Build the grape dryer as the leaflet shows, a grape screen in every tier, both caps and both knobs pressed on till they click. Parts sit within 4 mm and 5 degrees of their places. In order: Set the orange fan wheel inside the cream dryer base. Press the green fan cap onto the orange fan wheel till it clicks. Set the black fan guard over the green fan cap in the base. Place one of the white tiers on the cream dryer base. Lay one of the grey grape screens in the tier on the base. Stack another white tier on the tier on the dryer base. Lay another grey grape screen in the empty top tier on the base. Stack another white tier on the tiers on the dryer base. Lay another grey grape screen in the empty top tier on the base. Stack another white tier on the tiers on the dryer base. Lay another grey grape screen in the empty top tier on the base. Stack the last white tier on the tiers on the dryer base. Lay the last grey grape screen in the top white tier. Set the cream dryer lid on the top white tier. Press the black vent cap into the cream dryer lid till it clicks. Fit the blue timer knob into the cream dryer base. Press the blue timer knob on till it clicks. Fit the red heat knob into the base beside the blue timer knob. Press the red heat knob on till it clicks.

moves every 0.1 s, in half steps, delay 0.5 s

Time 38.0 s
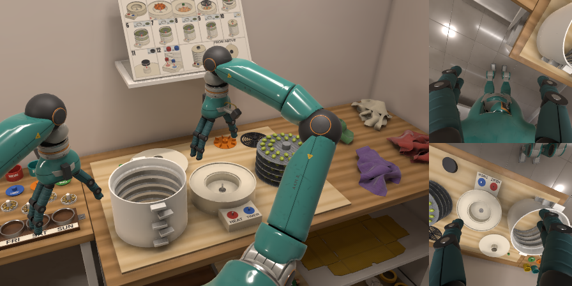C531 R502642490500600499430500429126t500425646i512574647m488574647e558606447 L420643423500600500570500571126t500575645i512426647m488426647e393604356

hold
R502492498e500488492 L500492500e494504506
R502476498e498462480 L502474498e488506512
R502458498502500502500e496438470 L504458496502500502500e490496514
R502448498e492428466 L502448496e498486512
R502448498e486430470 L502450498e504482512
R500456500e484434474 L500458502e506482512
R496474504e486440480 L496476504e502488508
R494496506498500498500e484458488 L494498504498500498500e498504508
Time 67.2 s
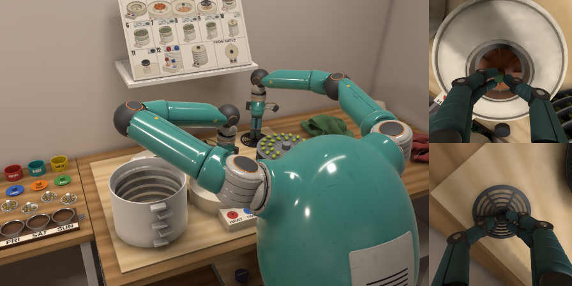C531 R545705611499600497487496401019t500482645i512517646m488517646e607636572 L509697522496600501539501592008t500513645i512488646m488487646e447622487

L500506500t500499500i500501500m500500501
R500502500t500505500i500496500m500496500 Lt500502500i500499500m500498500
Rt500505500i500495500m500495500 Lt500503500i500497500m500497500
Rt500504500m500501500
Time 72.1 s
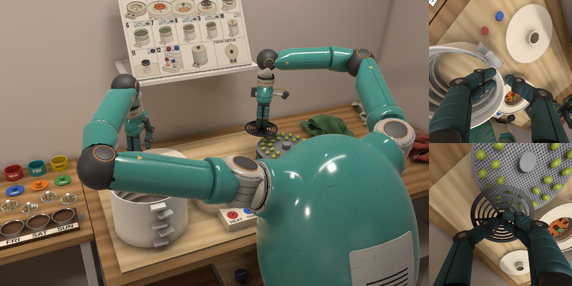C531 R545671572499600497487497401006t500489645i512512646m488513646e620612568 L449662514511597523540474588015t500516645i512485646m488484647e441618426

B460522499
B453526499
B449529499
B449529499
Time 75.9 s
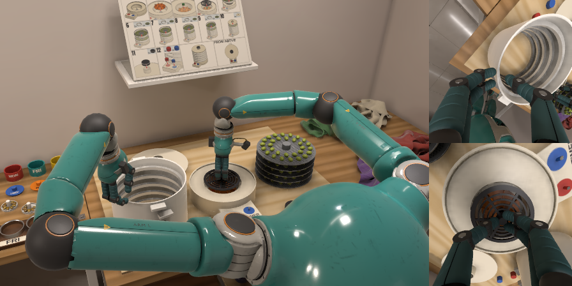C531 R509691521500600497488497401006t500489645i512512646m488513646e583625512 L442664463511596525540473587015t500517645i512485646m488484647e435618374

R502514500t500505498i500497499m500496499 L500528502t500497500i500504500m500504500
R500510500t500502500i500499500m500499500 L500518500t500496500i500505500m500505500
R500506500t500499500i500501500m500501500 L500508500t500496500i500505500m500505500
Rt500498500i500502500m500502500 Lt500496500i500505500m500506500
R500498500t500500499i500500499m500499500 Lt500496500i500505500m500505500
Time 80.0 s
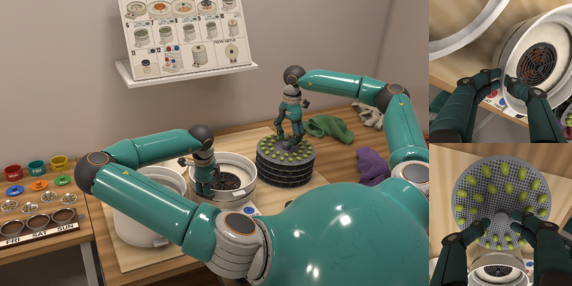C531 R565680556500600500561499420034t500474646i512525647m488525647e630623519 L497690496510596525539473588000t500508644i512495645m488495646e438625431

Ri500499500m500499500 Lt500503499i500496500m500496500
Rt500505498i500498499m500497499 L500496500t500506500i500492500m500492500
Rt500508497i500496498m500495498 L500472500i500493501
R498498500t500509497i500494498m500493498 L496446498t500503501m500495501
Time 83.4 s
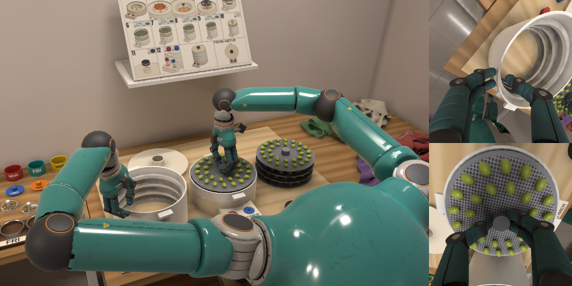C531 R509685521501600499561499421022t500480645i512519646m488519647e583625512 L442677463512596525542472587015t500517645i512485647m488485647e435618374

R500498500t500497500i500503500m500503500 Lt500495500i500505500m500506500
R500476500t500497500i500504500m500504500 Lt500495500i500505500m500505500
R504456504 Lt500494497i500505498m500506497
R532454520500492500500t500498500 Lt500481489i500515492m500516491
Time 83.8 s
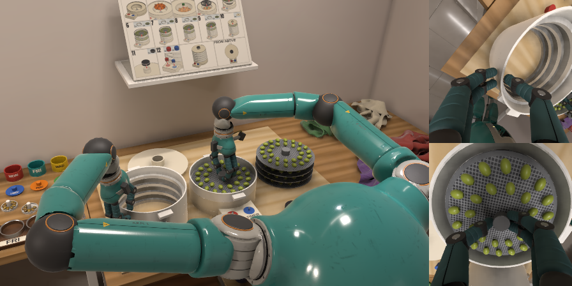C531 R509690521501600499561499421023t500480645i512519647m488520647e583627513 L442680463512596525542472587009t500514645i512487647m488488647e435619374

R562468537500482500500 L500496500t500469479i500524486m500525485
R577482549500478500500i500501500 L502470502500502500500t500467476i500526485m500527484
R583492551500478500500 L510448506t500467476
R585494551500480500500e576494519 L540458528500502500500
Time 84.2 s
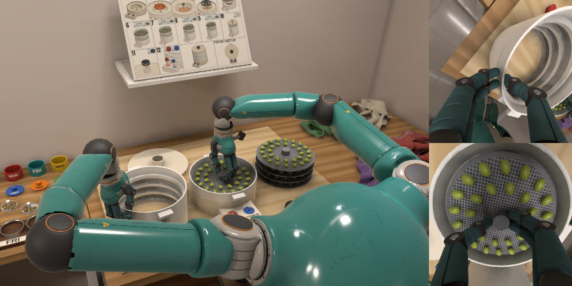C531 R509687521501600499561499421030t500476646i512522647m488523647e583625512 L442680463512596525542472587001t500510646i512492647m488492648e435618374

R585492553500480500500e574492513 L575476549500504500500
R583492553500478500500 L591492561500506500500i500526485
R583490553500478498500 L591500563502506500500e489498582
R583492551500478498500 L591502561502506498500
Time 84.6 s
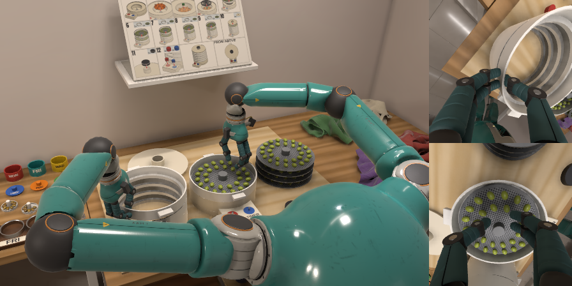C531 R520681528501600500569500428033t500475646i512524647m488525647e594622516 L442678463512596525542472586000t500508645i512494646m488494646e435618374

R583488551500478500500 L591498561502506498500
R583492551500480500500 L593498561500506500500
R577496549500482500500 L591496561502506500500e515496600
R554512535500486500500 L591498561502504498500e523494598
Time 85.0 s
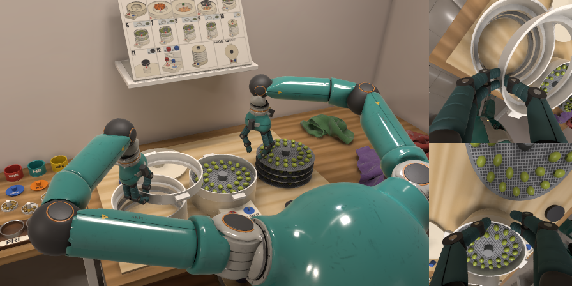C531 R539679540500600500580500440033t500475646i512524647m488525647e611621519 L455672472512596524545473585000t500508645i512494646m488494646e432619386

R528526518500490498500 L583504555502504498500e527500592
R512522506 L554524537e521508564
L526536518502502498500
L508524504502502498500
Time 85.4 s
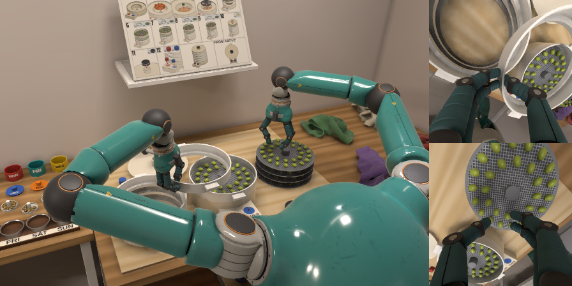C531 R559677552500600500590500456033t500475646i512524647m488525647e628622519 L478672488513596523549473583000t500508645i512494646m488494646e433619413

L500512498
hold
hold
hold
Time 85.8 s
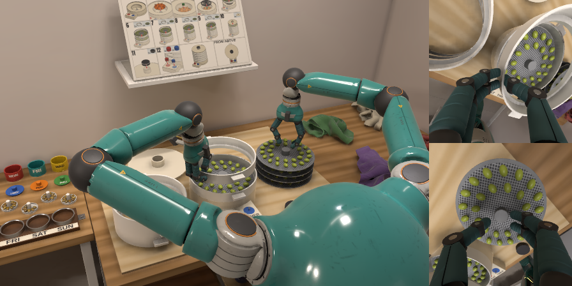C531 R565681556501600500592499461033t500475646i512524647m488525647e630623519 L493675498514596523551473582000t500508645i512494646m488494646e437620427

R498516500500500502500 L500512500502500500500
R496534500 L498524502502502502500
R498536500 L498526502
R500528500t500505500i500495500m500495500 L500520500t500474484i500520489m500520489
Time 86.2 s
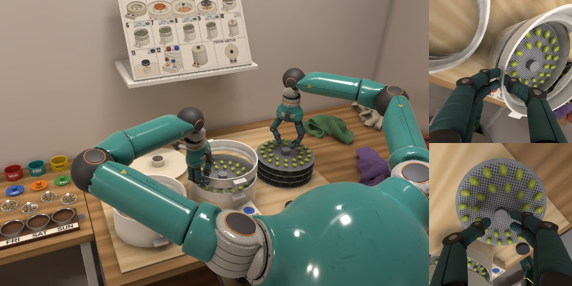C531 R565681556501600500592499461033t500475646i512524647m488525647e630624519 L494678498515596523552473581000t500508645i512494646m488494646e437620427

R502516500t500506500m500494500 L500512498t500491496i500507497m500507497
R500506500i500495500m500494500 L500506500t500501500i500499500m500499500
Rt500506500i500495500m500494500 L500504500t500502500i500498500m500498500
Rt500502499i500499499m500498499 Lt500502499i500497500m500497500
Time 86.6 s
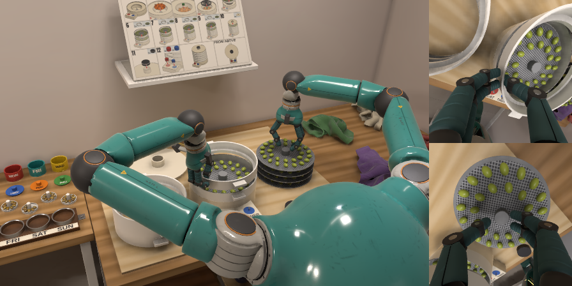C531 R565685556500600500592500461033t500475646i512524647m488525647e630626519 L493680498514596523552473581000t500508645i512494646m488494646e437622428

Rt500504498i500497499m500496498 Lt500503499i500496500m500496500
Rt500507497i500494498m500493497 L500496500t500506500i500493500m500493500
Rt500509497i500493498m500492498 L498470500
R500496500m500492498 L492448496t500503501i500496501
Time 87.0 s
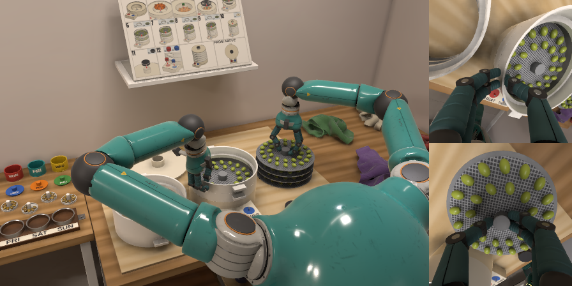C531 R565688556500600500592500461024t500479646i512520647m488521647e630627520 L493683498514596524553472580000t500510645i512493646m488494646e437623428

R498476498 L460458474
R490452494 L423478455500502500500
R468434480 L405494443
R448430467 L405502443
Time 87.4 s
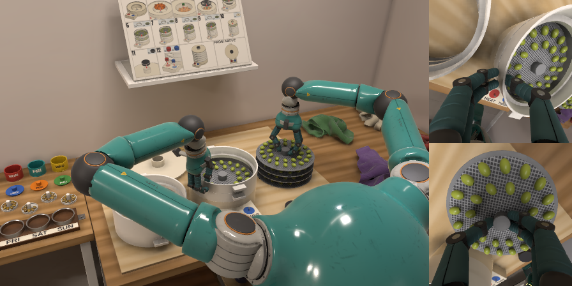C531 R565689556500600500592500461022t500480645i512519647m488520647e630627520 L493682498514596524553472580010t500515645i512487646m488488646e437622428

R433440457 L407506443498502500500
R425454453 L405504443
R421470451e438478495 L405502445
R417478447e434482493 L403500445500502500500
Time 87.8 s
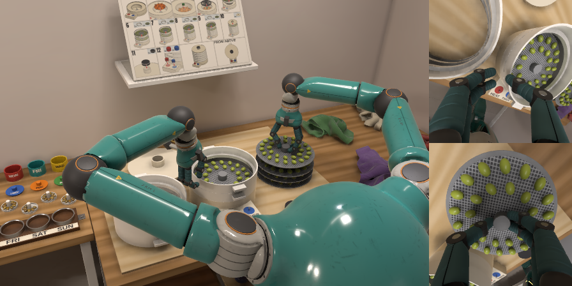C531 R563682555500600500592500461022t500481645i512519647m488520647e628624519 L482675492515596524553472580015t500517646i512484647m488485646e432621412

R415488447e430490491 L403500443
R413490447e426492487 L409504447
R415498447e426494483 L436520461
R413500447500500502500 L464532478
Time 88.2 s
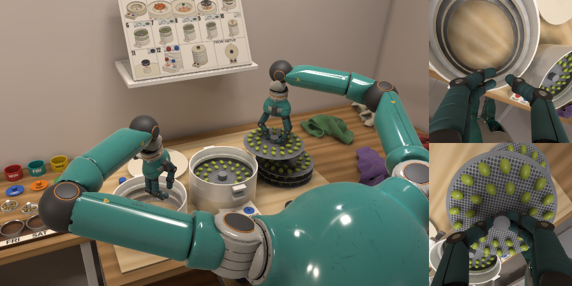C531 R548670546500600500592500461022t500481645i512519647m488520647e616618518 L461676479515596523554472580015t500517646i512484647m488485646e431620392

R415500449 L486522492
R421504451 L496508498
R444514463
R468524478
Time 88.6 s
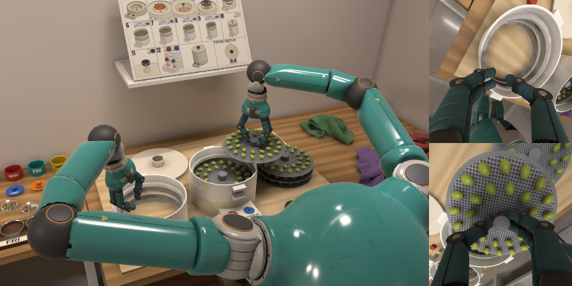C531 R529667534500600500592500461022t500481645i512519646m488520647e599616516 L441676467516596523554472579015t500517646i512484647m488485646e433619379

R488518492
hold
hold
R500498500
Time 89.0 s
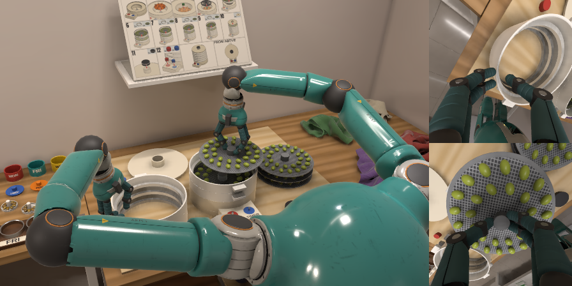C531 R511668523500600500592500461022t500481645i512518646m488520647e584617511 L438680465515596523554472579015t500517646i512484647m488485646e434619378

hold
hold
R500504502500500498500 L500506498
R500508502498498496500 L500514498
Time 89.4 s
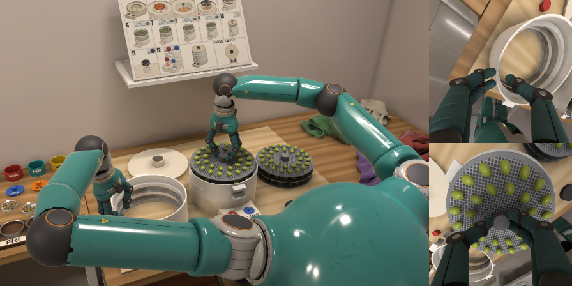C531 R509671521500600500592500461022t500481645i512518646m488520647e583618510 L438680465515596523554472579015t500517646i512484647m488485646e434619378

R502510502 L500522498
R502512502500500498500 L500524498500502500500
R500522502500500498500 L500520500
R498532498 L500516500
R500534498 L498514500
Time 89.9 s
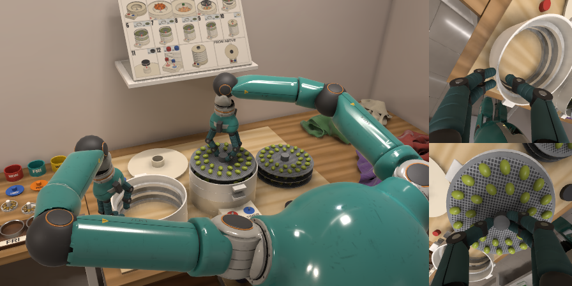C531 R509672521500600500592500461022t500481645i512518646m488520647e582618510 L438681465515596523554472579015t500517646i512484647m488485646e434619378

R500530500t500506498i500496499m500494498 L500512500t500496500i500505500m500503501
R500518500t500502499i500499499m500498499 L500508500t500495500m500504501
Rt500499500i500501500m500501500 L500504500t500495500i500506500m500505500
R500500500t500498500i500502500m500502500 Lt500495500i500506500m500506500
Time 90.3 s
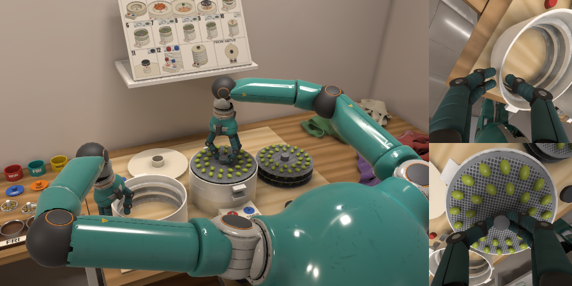C531 R509676521502600499592498462022t500481645i512518646m488520647e581621511 L438686465516596523555472579015t500517646i512484647m488485646e433620378

R500496500t500497500i500503500m500503500 Lt500495500i500506500m500506500
R500476500t500496500i500504500m500504500 Lt500495500i500506500m500506500
R506454504 Lt500493497i500506497m500505497
R534456522i500503500 Lt500480488i500516491m500514492
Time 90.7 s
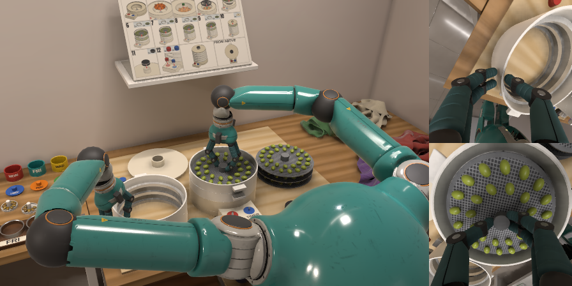C531 R509682521502600499593498462022t500480645i512518646m488520647e582623511 L438688465516596523555472579009t500514646i512487647m488487647e433620378

R562470539t500499500 L500496500t500468478i500525485m500523486
R581486549m500500499 L502472500t500467476i500527484m500525485
R585498551 L504444502t500467476i500528484m500526485
R587504553500500500500 L518422510500498500500i500527484
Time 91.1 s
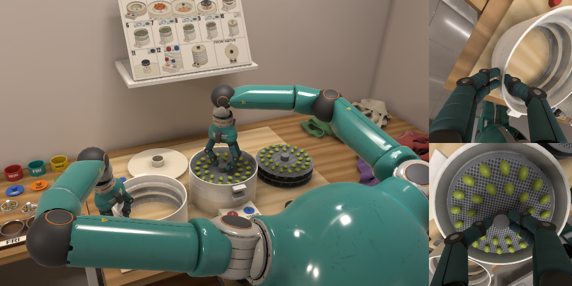C531 R509678521502600499593498462030t500476646i512522646m488524647e582621511 L438688465516596523555472579001t500510647i512492648m488493648e433620378

R585510553 L536412522
R585514553 L558424535m500525486
R585518553500500500500 L575446545500498498500
R583518551502500502500 L585468551e495490564
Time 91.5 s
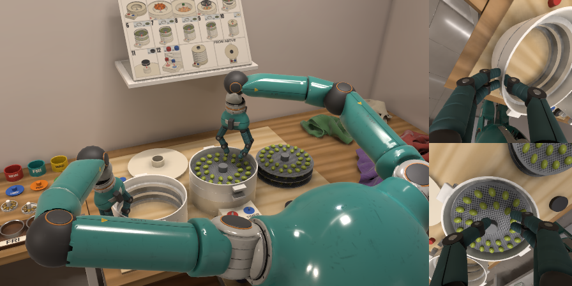C531 R523673530502600499592498462033t500475646i512524646m488525647e597619516 L438684465515596523555473579000t500508645i512494646m488494646e434619378

R583522551e568506501 L591480555e497490572
R581528551 L593488555e499496580
R573532547 L591498555500498498500e503496582
R550540531 L593500555
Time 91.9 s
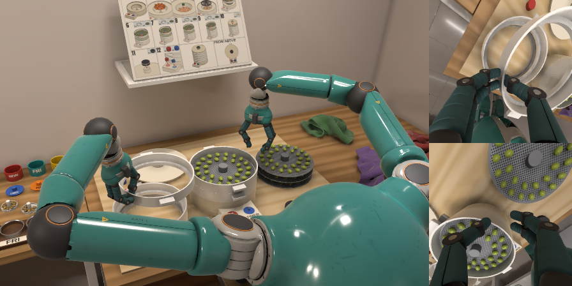C531 R541675542501600499592499462033t500475646i512524646m488525646e614621519 L448668471515596523554473580000t500508645i512494646m488494646e432619386

R526536516 L593498555502498500500
R510524506 L591504553
L585508551502498498500
L556522533
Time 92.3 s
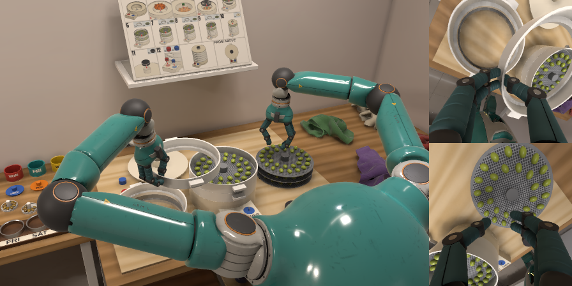C531 R560680553500600500592500462033t500475646i512524646m488525646e628624520 L468664483515596522553473580000t500508645i512494646m488494646e432617404

L526536516
L508526504
hold
hold
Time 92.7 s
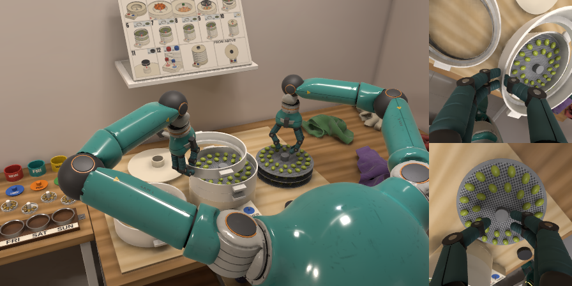C531 R565687556500600500592500462033t500475646i512524646m488525646e630626520 L488665495514596522552474581000t500508645i512494646m488494646e437617424

hold
hold
R500520498500502500500 L498510500502500500500
R500536498 L498520500502498502500
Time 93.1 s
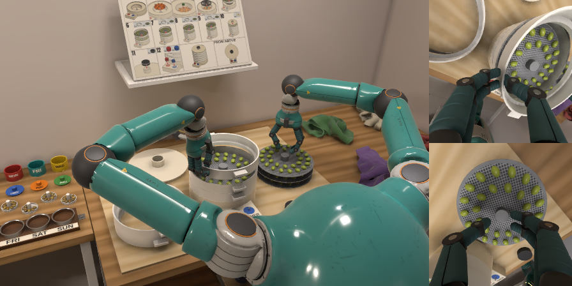C531 R565687556500600500592500462033t500475646i512524646m488525646e630626520 L494670498515596523552473581000t500508645i512494646m488494646e438618428

R500538500 L498522500
R500528500t500504500i500496500m500497500 L500518500t500474484i500521489m500519491
R500518500t500505500m500496500 L500514500t500491496i500508497m500507498
R500508500t500505500i500495500 Lt500501500i500499500m500499500
